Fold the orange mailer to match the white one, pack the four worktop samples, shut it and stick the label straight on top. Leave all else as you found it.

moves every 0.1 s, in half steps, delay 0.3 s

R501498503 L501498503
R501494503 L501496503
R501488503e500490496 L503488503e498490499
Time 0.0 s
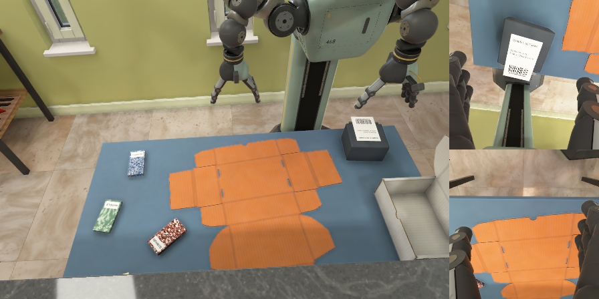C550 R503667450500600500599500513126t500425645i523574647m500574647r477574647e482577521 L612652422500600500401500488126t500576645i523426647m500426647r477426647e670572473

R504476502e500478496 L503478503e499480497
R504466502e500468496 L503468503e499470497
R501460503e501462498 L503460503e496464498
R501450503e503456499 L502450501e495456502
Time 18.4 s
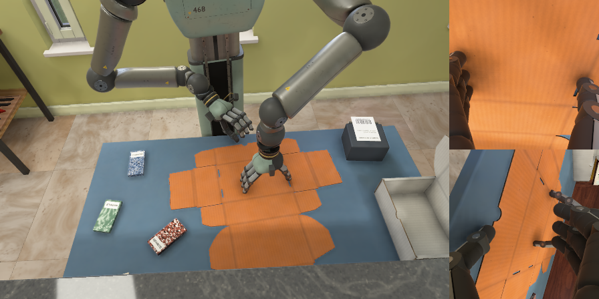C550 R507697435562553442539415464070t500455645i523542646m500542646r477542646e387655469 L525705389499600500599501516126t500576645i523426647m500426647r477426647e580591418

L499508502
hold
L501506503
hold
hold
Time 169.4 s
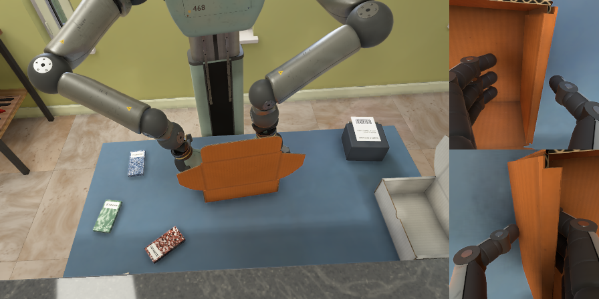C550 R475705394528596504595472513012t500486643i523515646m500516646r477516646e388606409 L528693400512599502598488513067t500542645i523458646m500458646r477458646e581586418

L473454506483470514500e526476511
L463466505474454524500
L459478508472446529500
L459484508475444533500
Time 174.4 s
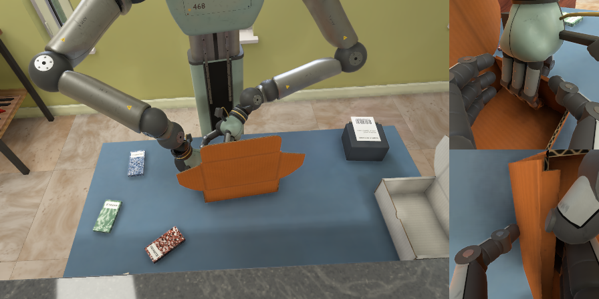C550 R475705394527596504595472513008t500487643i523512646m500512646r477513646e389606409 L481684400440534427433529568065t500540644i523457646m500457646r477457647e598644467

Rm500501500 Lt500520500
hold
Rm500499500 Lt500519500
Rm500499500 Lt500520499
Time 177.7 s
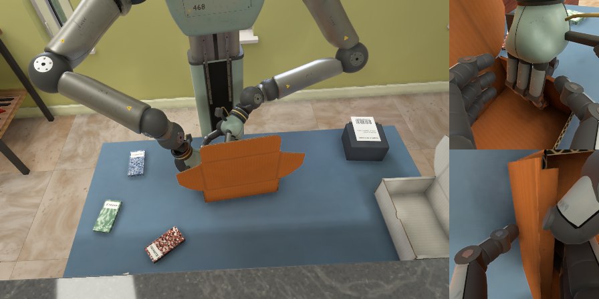C550 R475705394528596504595472513011t500485644i523512647m500513646r477512646e389606409 L482683399442535426433531567072t500547645i523457646m500457646r477457647e598644467

Rt500507497i500497498m500497499r500497499 Lt500511499
Rt500513495i500494497m500494498r500494498 L501518507t500511500
Rt500515494i500492497m500493498r500492498 Lt500510500
Rt500514494r500492497 Lt500510500
Lt500509500
Rt500514494m500494498r500492497
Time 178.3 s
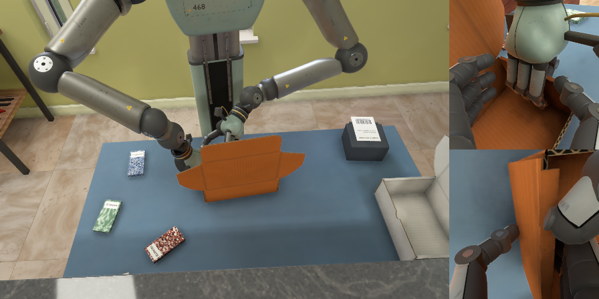C550 R475705394528596504595472513007t500487644i523511646m500512645r477512646e389606409 L482683399443535426433532567072t500546644i523457646m500457646r477457647e598644467

Rm500494498 Lt500509500
Lt500509500
Lt500508500
L500522504
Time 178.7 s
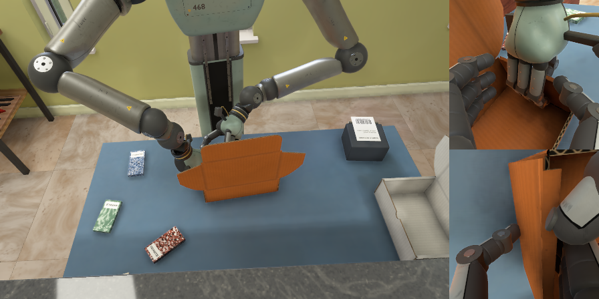C550 R475705394527596504595472513005t500488643i523510646m500511646r477511646e389606409 L482683399443535426433532567071t500545645i523457646m500457646r477457647e598644467

L502528505
L503536503t500508500
L503540503
L505542502
Lt500511501
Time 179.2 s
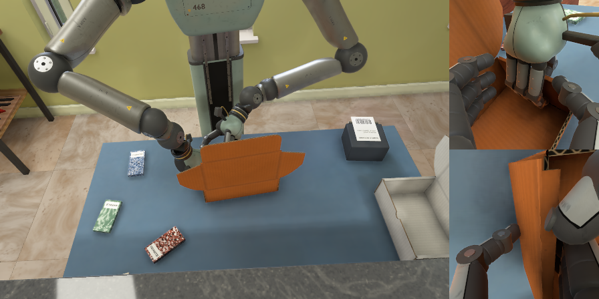C550 R475705394527596504595472513005t500488644i523510646m500510646r477511646e389606409 L481683399442534426433531567069t500543644i523457646m500457646r477457647e597644467

hold
Lt500512501
Lt500513501
L504542500t500514501
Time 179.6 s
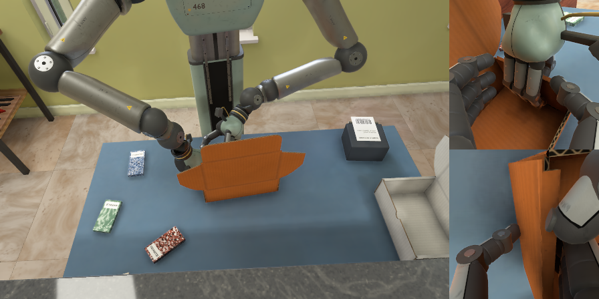C550 R475705394527596504595472513005t500488644i523510646m500510646r477511646e389606409 L481684400441534427433530568066t500541644i523457646m500457646r477457647e598644467

L504546500
Lt500515501
hold
L508532501t500515501
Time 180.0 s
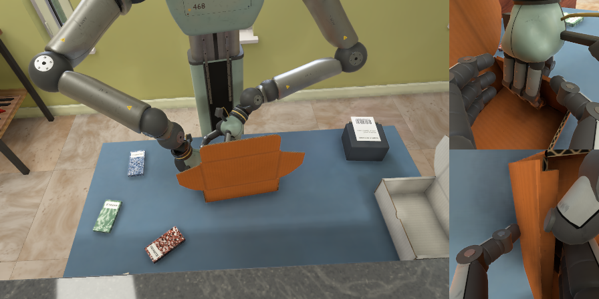C550 R475705394527596504595472513005t500488644i523510646m500510646r477511646e389606409 L481684400440533427433529568067t500541644i523457646m500457646r477457647e597644467

L508514501
L505496502t500515500
L503478503e500496489
L498476504e499494488
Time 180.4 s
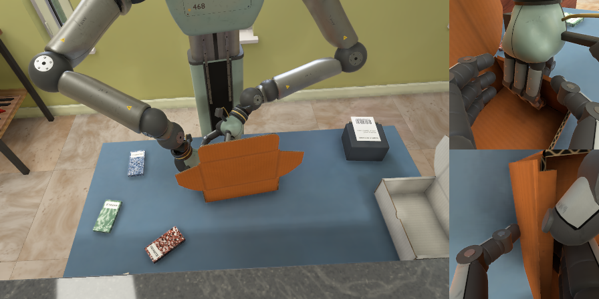C550 R475705394527596504595472513005t500488644i523510646m500510646r477511646e389606409 L481683399441535427433530568069t500544645i523457646m500457646r477457647e598644467

L499484502t500499500
Lt500492500
Lt500490500
Rt500512495i500494498
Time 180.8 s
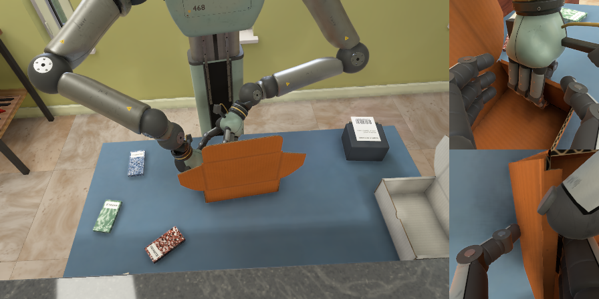C550 R475705394528596504595472513005t500488643i523510646m500510646r477511646e389606409 L482680399443537426434534567081t500555645i523457646m500457646r477457647e598643466

Rt500505498i500497499m500497499r500497499 Lt500495500
Rt500499500i500500499m500501500r500501500
Ri500501500
Rt500499500m500501500r500501500
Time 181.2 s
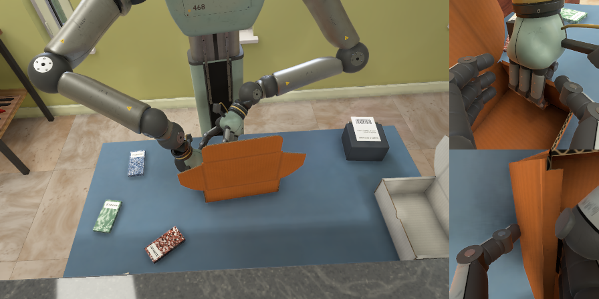C550 R475705394528596504595472513005t500488644i523510646m500511646r477511646e389606409 L482680399444537426435535567072t500546645i523457646m500457646r477457647e598643466

Ri500501500m500501500r500501500
Rt500498500i500502500m500502500r500502500
Rt500497500i500504500m500503500r500503500
Rt500496500
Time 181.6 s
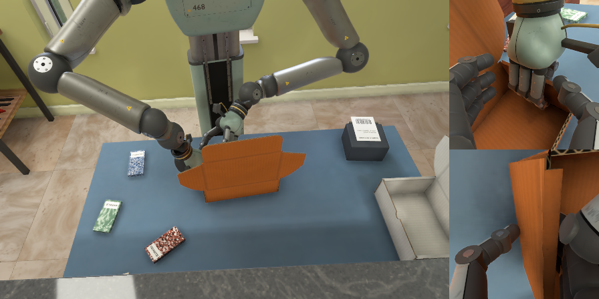C550 R475705394528596504595472513009t500486644i523512646m500512646r477513647e389606409 L482680399444537426435535567070t500545645i523457646m500457646r477457647e598643466

Rt500498500
Rt500500499i500500499
Rr500500499
Rt500501500i500499500
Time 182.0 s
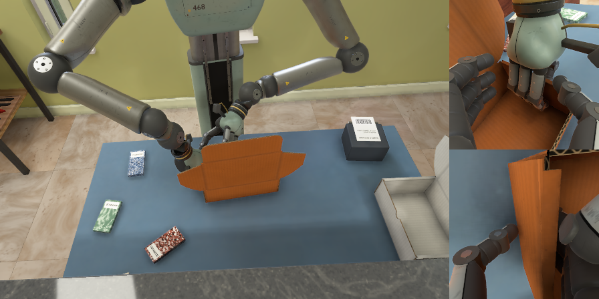C550 R475705394528596504595472513015t500483644i523516646m500516646r477516647e389606409 L482680399444537426434535567070t500545645i523457646m500457646r477457647e598643466

R499498502
hold
Rr500499500
hold
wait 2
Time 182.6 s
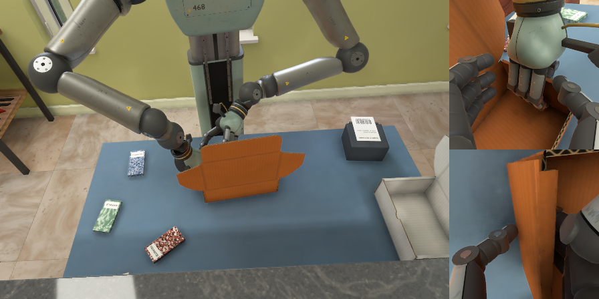C550 R475705394528596504595472513015t500484644i523515646m500516646r477516646e389606409 L482680399444537426434535567070t500545645i523457646m500457646r477457647e598643466

Rt500501500
R500498504
Rr500499500
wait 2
Rt500498501i500498500m500498500r500498500
R502500501499500502500i500495500m500495500r500495500
hold
R502500501500498504500i500495500m500495500r500495500
Ri500495500m500495500r500495500
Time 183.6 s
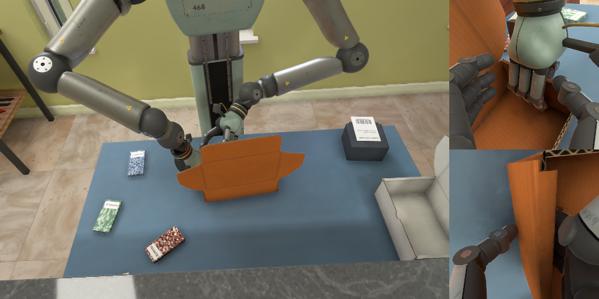C550 R475705394527596504595472513014t500483644i523514647m500515647r477515647e389606409 L482680399444537426435535567070t500545645i523457646m500457646r477457647e598643466

R500502500i500495500m500495500r500495500
R500502500499500502500i500500499m500495500r500495500
Ri500501500m500495500r500494500
R502500501499500502500t500508497i500495498m500496498r500496498
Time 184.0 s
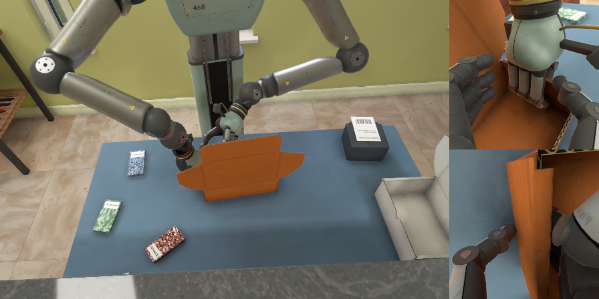C550 R475705394525597504596474514010t500482645i523509647m500509647r477510647e390606408 L482680399444537426434535567070t500545645i523457646m500457646r477457647e598643466

Rt500516494i500490497m500492496r500493496
Rt500523489i500487495m500489494r500490494
Rt500521490
Rt500521490i500489495m500489495r500489495 L499500502e502510496
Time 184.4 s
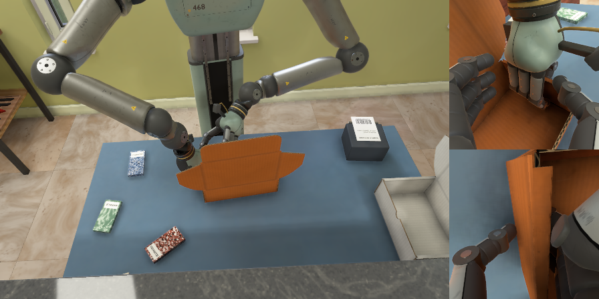C550 R475705394524597504596476514006t500484644i523507646m500507646r477507646e391606408 L482680399444537426434535567070t500545645i523457646m500457646r477457647e598643466

L495506502
L494512499
L496514500
L499516502
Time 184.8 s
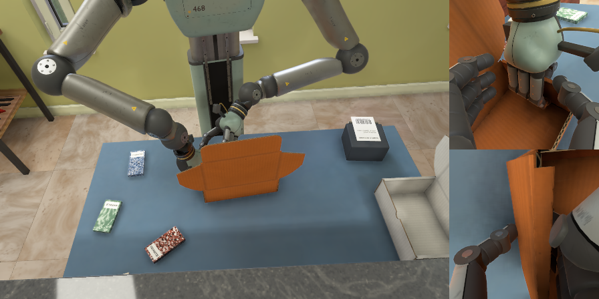C550 R475705394524597504596476514004t500485644i523506646m500506646r477507646e391607408 L481681399444537426435535567070t500545645i523457646m500457646r477457647e598645466

L503516503
L504522502
L504528502t500502500
L506534501t500504500
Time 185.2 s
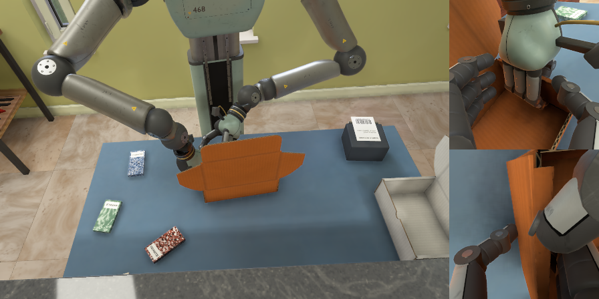C550 R475705394524597504596476514004t500485644i523506646m500506646r477507646e391607408 L480683399443536426434534567068t500543645i523457646m500457646r477457647e597646466

L509540500
L510544498t500507500
L510542498t500509501
Ri500487494m500488494r500488494 Lt500511501
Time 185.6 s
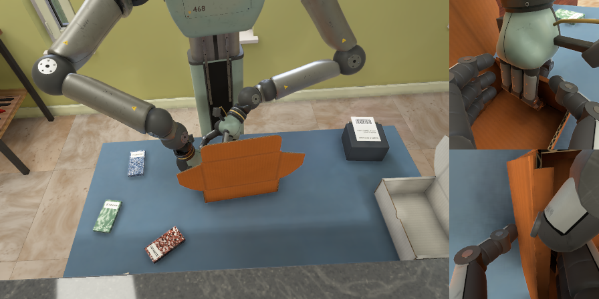C550 R475706394524597504596476514004t500485644i523507646m500507647r477507646e391607408 L480684400441534427433531568064t500539644i523457646m500457646r477457647e597646467

Lt500512501
Lt500513501
L510534498t500514501
L509504500t500515501e499498493
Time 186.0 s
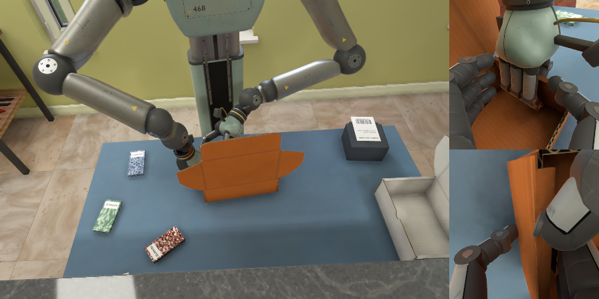C550 R475706394524597504596476514004t500486644i523507646m500507647r477507647e391607408 L480684400441534427433529568064t500539644i523457646m500457646r477457647e597646467

L514474502t500515501e508490491
L538466517t500513501e533478510
Rt500515494i500490496m500491496r500491496 L566472533t500503500e556464531
Rt500505499i500497499m500497499r500497499 L580482542t500494500
